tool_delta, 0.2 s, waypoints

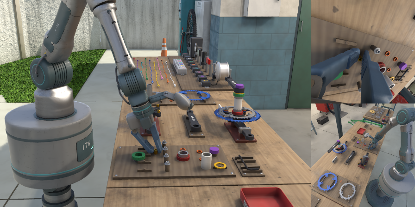R 6 498 1008, 32 95 1, 95 -32 4, 11. Base. Camera 513, 0 32 95, 100 0 0

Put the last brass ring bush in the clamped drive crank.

R500500500500500500497 B500500500
